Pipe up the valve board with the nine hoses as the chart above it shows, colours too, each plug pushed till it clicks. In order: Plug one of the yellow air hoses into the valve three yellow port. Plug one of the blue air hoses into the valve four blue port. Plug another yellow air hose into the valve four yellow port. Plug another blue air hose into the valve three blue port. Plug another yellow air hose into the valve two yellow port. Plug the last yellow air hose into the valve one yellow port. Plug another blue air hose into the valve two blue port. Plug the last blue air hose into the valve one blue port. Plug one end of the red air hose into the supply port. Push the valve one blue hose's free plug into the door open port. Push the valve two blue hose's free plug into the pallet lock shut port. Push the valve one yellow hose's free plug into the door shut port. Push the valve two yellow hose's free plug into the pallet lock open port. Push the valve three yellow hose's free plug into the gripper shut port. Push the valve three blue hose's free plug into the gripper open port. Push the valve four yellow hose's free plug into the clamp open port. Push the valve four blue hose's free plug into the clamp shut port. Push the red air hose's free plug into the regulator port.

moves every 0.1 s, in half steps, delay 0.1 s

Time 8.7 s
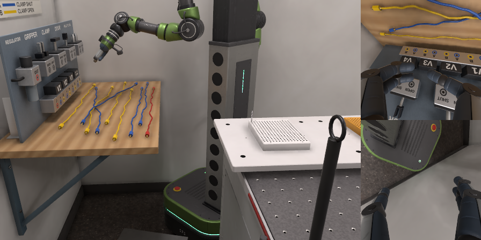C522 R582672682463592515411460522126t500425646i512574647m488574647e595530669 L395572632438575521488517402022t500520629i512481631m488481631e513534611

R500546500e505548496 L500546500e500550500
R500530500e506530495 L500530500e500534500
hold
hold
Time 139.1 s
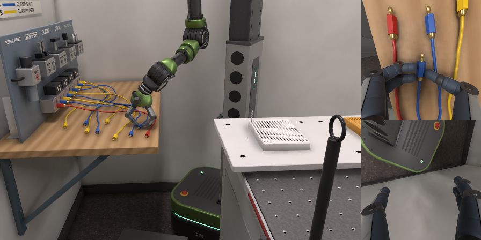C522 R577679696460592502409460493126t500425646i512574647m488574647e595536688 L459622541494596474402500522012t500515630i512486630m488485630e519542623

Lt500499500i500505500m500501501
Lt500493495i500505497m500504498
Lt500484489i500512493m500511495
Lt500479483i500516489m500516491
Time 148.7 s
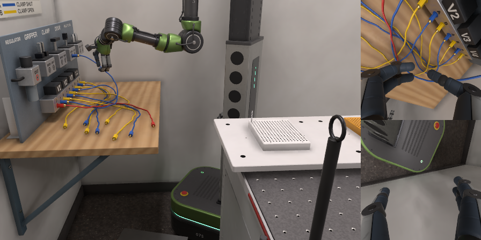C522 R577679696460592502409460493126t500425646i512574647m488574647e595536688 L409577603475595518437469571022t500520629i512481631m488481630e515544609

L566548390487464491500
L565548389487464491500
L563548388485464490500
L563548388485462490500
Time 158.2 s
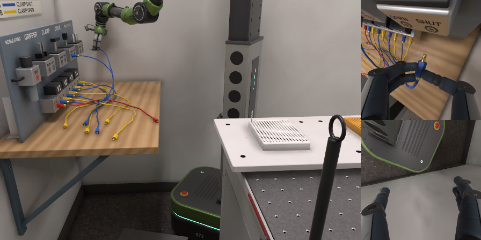C522 R577679696460592502409460493126t500425646i512574647m488574647e595536688 L378568697483588456474539588004t500509626i512488632m488487631e458515651

L479498495500502500500
L460496491
L451494490
L454496492
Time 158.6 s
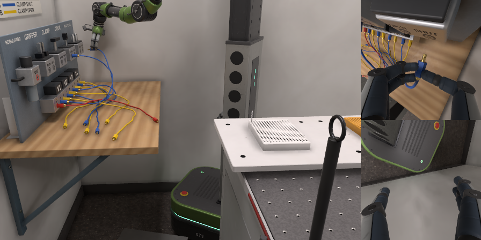C522 R577679697460592502409460493126t500425646i512574647m488574647e595536688 L373568697483588456474540588004t500509626i512488632m488487631e455511652

L465496494
L473496496
L481496496
L483498496
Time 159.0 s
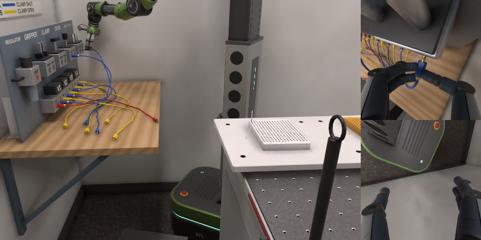C522 R577679696460592502409460493126t500425646i512574647m488574647e595536688 L367567696483588455474540588004t500509626i512488632m488487631e450506653

L482498497
L481498496
L480498498
L480498498
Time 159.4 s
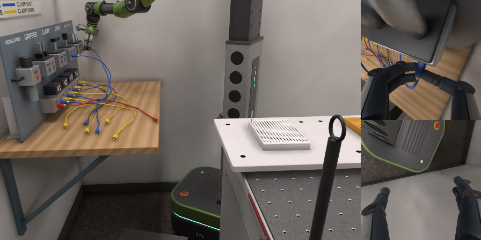C522 R578679696460592502409460493126t500425646i512574647m488574647e595536688 L366568696483588455474540588004t500508626i512487632m488487631e448502654

L478496497
L476496495
L473496493
L472498495
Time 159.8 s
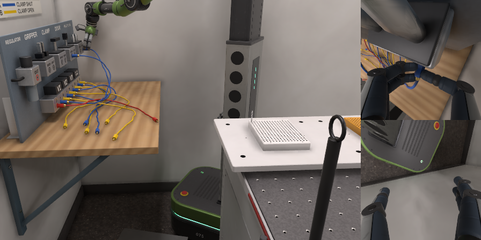C522 R578679697460592502409460493126t500425646i512574647m488574647e595536688 L364567696483588455474540588004t500508626i512487632m488487631e446499655

hold
hold
L486498495
L495498497
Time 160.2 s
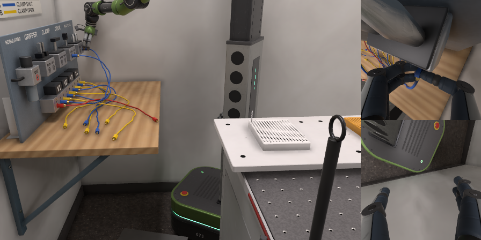C522 R578679696460591502409460493126t500425646i512574647m488574647e595536688 L364567696483588456474540588004t500508626i512487632m488486631e446499655

L502498497
L507498497
L508498496
hold
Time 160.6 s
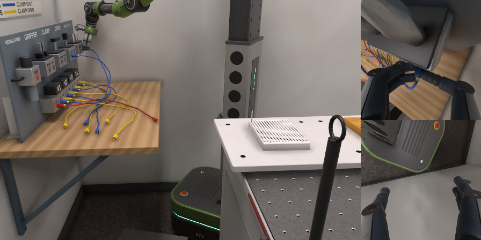C522 R577679697460592502408460493126t500425646i512574647m488574647e594536688 L364567696483588456474539588004t500508626i512487632m488487631e448503654

hold
Lt500486490i500517489m500516490
Lt500484489i500519488m500517489
hold
L504498498t500487491i500516490m500514491
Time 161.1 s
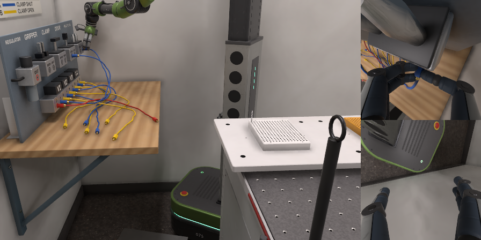C522 R577679697460592502409460493126t500425646i512574647m488574647e595536688 L364567696483588456475539588004t500508626i512487632m488487631e448503654

L501498498t500490494i500514492m500512493
L500500497t500492495i500512493m500510494
Lt500498499i500506496m500505496
Lt500506502i500499498m500499498
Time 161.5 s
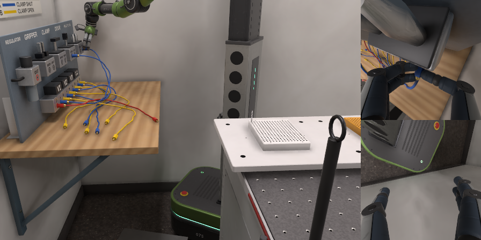C522 R577679696460592502409460493126t500425646i512574647m488574647e595536688 L364567696483588456474539588005t500509626i512487632m488487631e448502654

Lt500509503i500496499m500497499
Lt500509503i500496499m500497499
Lt500508503i500496500m500498500
L505488503t500502501i500499500
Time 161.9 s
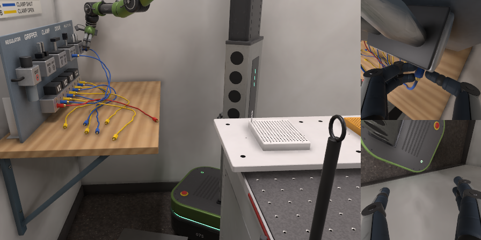C522 R577679696460592502409460493126t500425646i512574647m488574647e595536688 L364568696483588456474539588018t500518629i512483630m488483630e448502654

L512468511m500499500
L524460497t500501500i500498500m500496500
L541466463500498500500m500498500
L556482425502496501500
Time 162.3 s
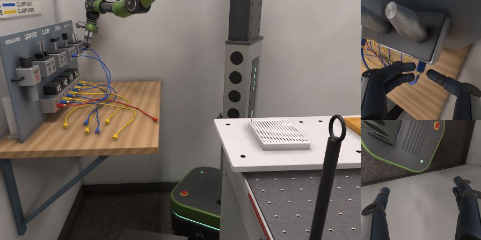C522 R577679697460592502409460493126t500425646i512574647m488574647e595536688 L367563696483588456474539588021t500520630i512482631m488481631e451507652

L566492397
L568496384500494500500
L570498381500494500500
L569500380500494500500
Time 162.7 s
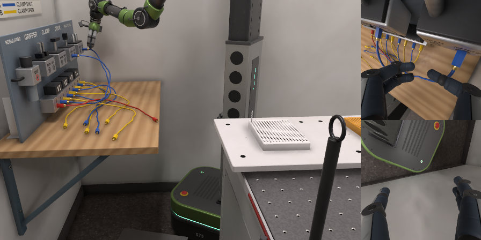C522 R577679696460592502409460493126t500425646i512574647m488574647e595536688 L378562678483589457472538588022t500520630i512481631m488481631e462524640

L570502381500494500500
L567506378499490502500
L564510379500486503500
L560518378500482503500
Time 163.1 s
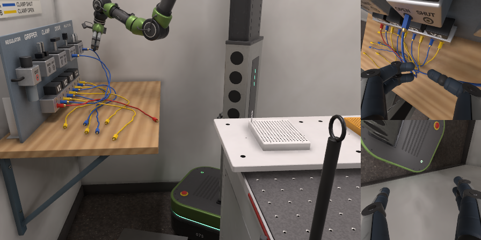C522 R577679696460592502409460493126t500425646i512574647m488574647e595536688 L388563658484589457467536587022t500520630i512481631m488481631e475535627

L557524379502478504500
L553532378504476505500
L550536378505472506500
L547540379504470508500
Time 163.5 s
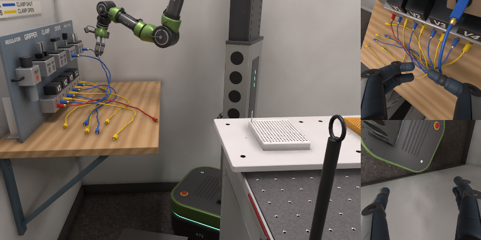C522 R577679696460592502409460493126t500425646i512574647m488574647e595536688 L397568637487590457455533583022t500520630i512481631m488481631e488541616

L544542379504468508500
L544542379504468508500
L544542379504468508500
L544542379506468509500
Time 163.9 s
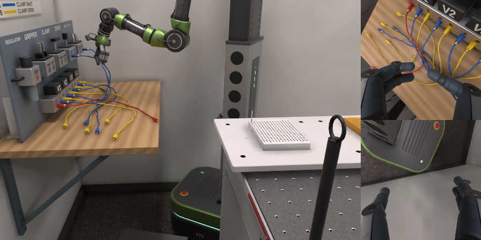C522 R577679696460592502409460493126t500425646i512574647m488574647e595536688 L404575616491591459439528574022t500520630i512481631m488481631e501543610

L543542381506470509500
L545542382504470508500
L545542382504470508500
L543542381504468508500
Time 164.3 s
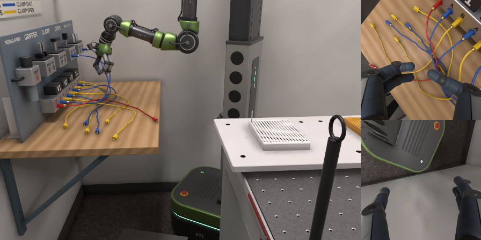C522 R577679696460592502409460493126t500425646i512574647m488574647e595536688 L411582596494592461425522563022t500520630i512481631m488481631e512544607

L544542379506468509500
L544542379504468508500
L544542379504468508500
L543542381504468508500
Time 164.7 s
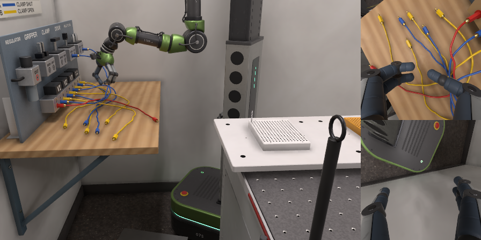C522 R577679696460592502409460493126t500425646i512574647m488574647e595536688 L418589575497593464414516548022t500520630i512481631m488481631e517544609

L543542381504470508500
L543542381504470508500
L543542381504470508500
L543542381504468508500
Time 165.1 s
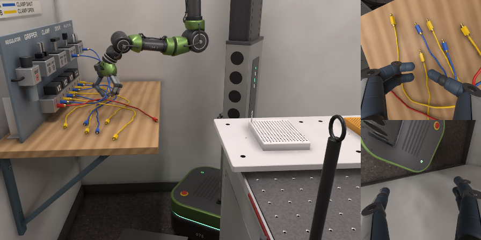C522 R577679696460592502409460493126t500425646i512574647m488574647e595536688 L424597555499594467406510532022t500520630i512481631m488481631e516544611

L544542379504468508500
L544542379504468508500
L543542381506468509500
L542540383507470507500
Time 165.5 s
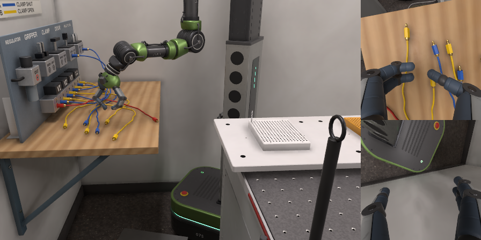C522 R577679696460592502409460493126t500425646i512574647m488574647e595536688 L431604534500596470401505514022t500520630i512481631m488481631e511544608

L542540385505470506500
L538534399504474505500
L530526420502478504500
L519516450500486503500
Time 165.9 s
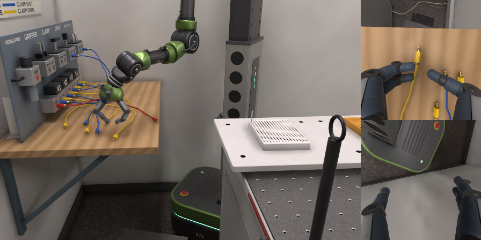C522 R577679696460592502409460493126t500425646i512574647m488574647e595536688 L437610516501597474400501498022t500520630i512481631m488481631e505544600

hold
L505502493499498502500
hold
hold
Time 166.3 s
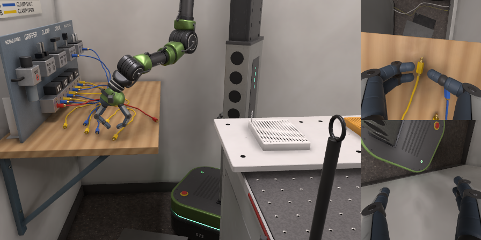C522 R577679696460592502409460493126t500425646i512574647m488574647e595536688 L439612513501597474400500495022t500520630i512481631m488481631e504543598

hold
L501520508500508500500
L502538514500516500500
L504548515500518500500
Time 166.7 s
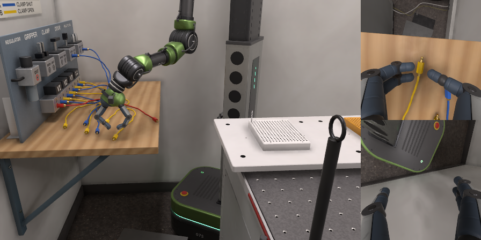C522 R577679696460592502409460493126t500425646i512574647m488574647e595536688 L439614514500597474400500499022t500520630i512481631m488481631e504543598

L502542511500514500500
L501534506
L500528503
L500518503
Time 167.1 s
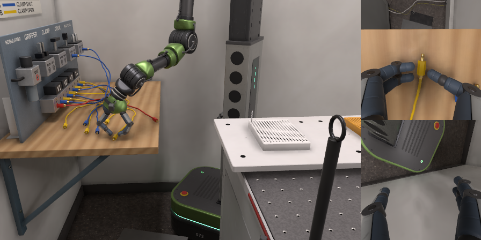C522 R577679696460592502409460493126t500425646i512574647m488574647e595536688 L439621515499597474400500505022t500520630i512481631m488481631e504543597

L500510503
hold
Lt500495500i500504500m500504501
Li500505500
Lt500494500i500505500m500504501
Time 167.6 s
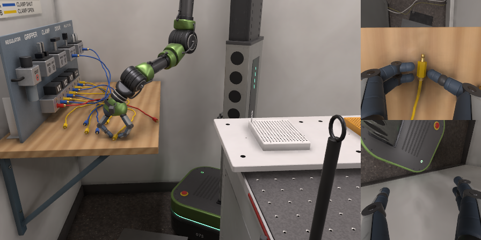C522 R577679696460592502409460493126t500425646i512574647m488574647e595536688 L439622515499597474400500505018t500518630i512482631m488483630e504543597

Lt500494500i500505500m500505501
Lt500494500i500505500
Lt500497500i500505500m500500501
Lt500495497i500504498m500503499
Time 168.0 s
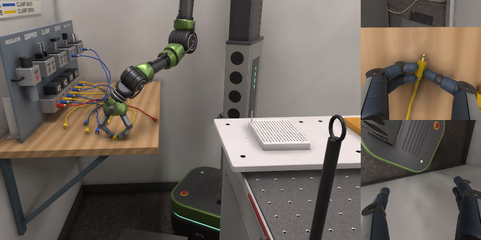C522 R577679696460592502409460493126t500425646i512574647m488574647e595536688 L439622515498597474400500505009t500513631i512487631m488486631e504543597

Lt500487491i500510494m500510495
Lt500480484i500516490m500516491
Lt500479484i500518489m500516491
hold
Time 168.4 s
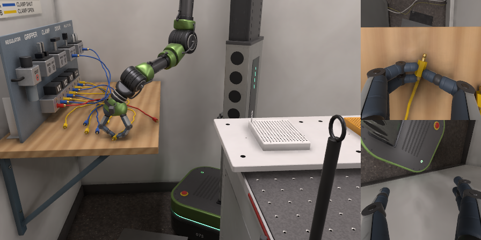C522 R577679696460592502409460493126t500425646i512574647m488574647e595536688 L439622515499597474400500505003t500508627i512487632m488489629e504543597

L502494501t500483487
L502486501
L500470500t500484489i500517489m500514492
L499458502t500488492i500514491m500511494
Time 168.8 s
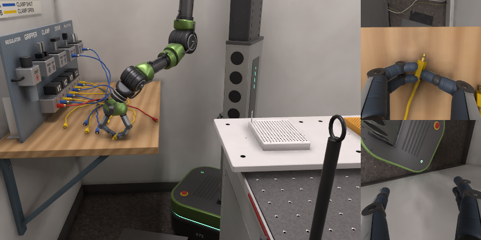C522 R577679696460592502409460493126t500425646i512574647m488574647e595536688 L439621515499597474400500505003t500508627i512487632m488489630e504543598

L499452502t500488493i500514492m500510495
L500454503
L502466501
hold
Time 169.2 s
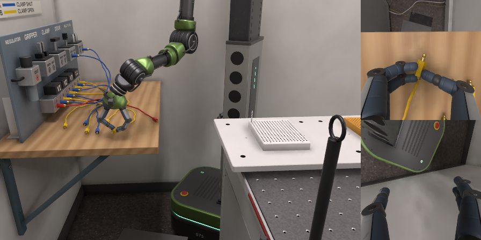C522 R577679696460592502409460493126t500425646i512574647m488574647e595536688 L439614515498597474400500505003t500508627i512487632m488489630e505543599

hold
hold
L491484523497506498500
L481468548495512497500
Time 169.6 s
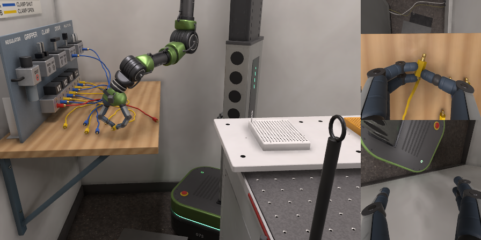C522 R577679696460592502409460493126t500425646i512574647m488574647e595536688 L439612515499597474400500505003t500508627i512487632m488488631e505544600

L471450578493518495500
L465438593495522494500
L462432605495524494500
L459430606495526494500t500486490i500516490m500513492
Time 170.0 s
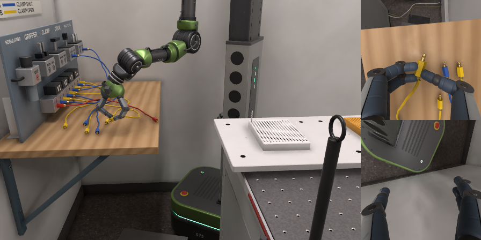C522 R577679696460592502409460493126t500425646i512574647m488574647e595536688 L434604528499596471401503516003t500508627i512487632m488488631e510544607

L459430606495526494500t500484489i500517489m500514491
L459430606495526494500t500483487i500519488m500516490
L461430607495526494500
L461428607495526494500
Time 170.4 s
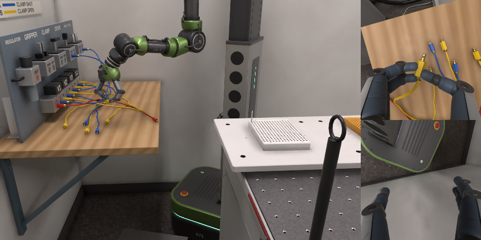C522 R577679696460592502409460493126t500425646i512574647m488574647e595536688 L428592546498594467405508530003t500508627i512487632m488488631e515544611

L461430607493524493500
L459430606493524493500
L459430606495524494500
L459430606495526494500
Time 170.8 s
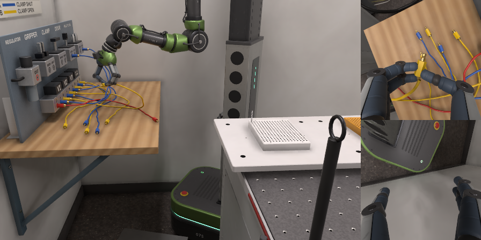C522 R577679696460592502409460493126t500425646i512574647m488574647e595536688 L421580564496593463411514543003t500508627i512487632m488488631e516544610

L459430606496526492500
L458434607496526492500
L458438610493528493500
L458448615493528493500
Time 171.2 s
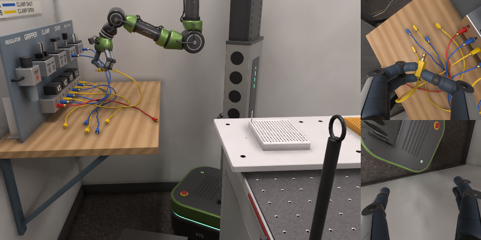C522 R577679696460592502409460493126t500425646i512574647m488574647e595536688 L414569582494592461419519556003t500508627i512487632m488488631e510544607

L455456618493530493500
L456468621494532491500
L456478623493534490500
L456486623493534490500
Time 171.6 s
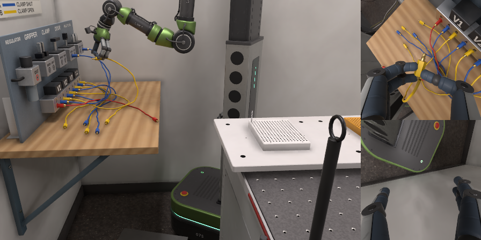C522 R577679696460592502409460493126t500425646i512574647m488574647e595536688 L407562602491590457431526568003t500508627i512487632m488488631e500543609

L455490625493534490500
L455492625493536490500
L455494625493536490500
L455494625491536491500
